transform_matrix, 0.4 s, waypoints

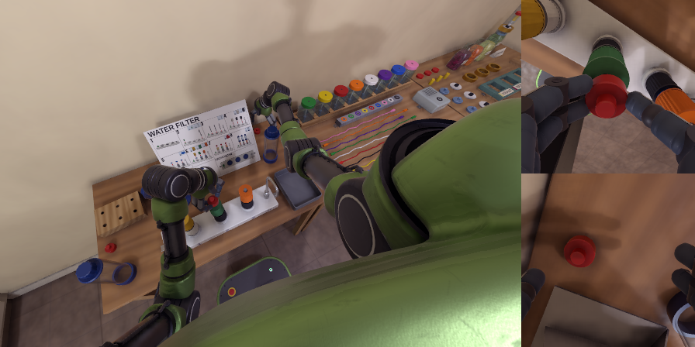R 740 -371 72, 0 0 -100, -86 -51 -1, 108, tips 0 -63 145, 12 62 146, -12 62 147. L 391 -4 225, -1 0 -100, 44 -90 0, 27, tips 0 22 144, 12 -21 146, -12 -22 146. Base. Camera 94 -32 831, 45 -23 -87, -45 -89 0
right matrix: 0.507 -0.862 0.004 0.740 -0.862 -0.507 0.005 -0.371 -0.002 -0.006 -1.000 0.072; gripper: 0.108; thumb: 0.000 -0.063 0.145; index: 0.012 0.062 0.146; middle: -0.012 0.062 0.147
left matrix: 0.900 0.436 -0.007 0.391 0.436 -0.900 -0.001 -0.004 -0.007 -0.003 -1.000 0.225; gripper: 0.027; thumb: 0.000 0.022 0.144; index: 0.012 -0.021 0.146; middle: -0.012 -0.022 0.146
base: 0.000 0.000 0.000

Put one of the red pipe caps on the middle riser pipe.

right matrix: 0.515 -0.857 -0.001 0.741 -0.857 -0.515 -0.002 -0.370 0.001 0.002 -1.000 0.029; middle: -0.012 0.062 0.146
left matrix: 0.900 0.435 -0.031 0.391 0.436 -0.900 0.011 -0.002 -0.023 -0.024 -0.999 0.203; gripper: 0.011; thumb: 0.000 -0.004 0.133; index: 0.012 0.001 0.137; middle: -0.012 0.001 0.137
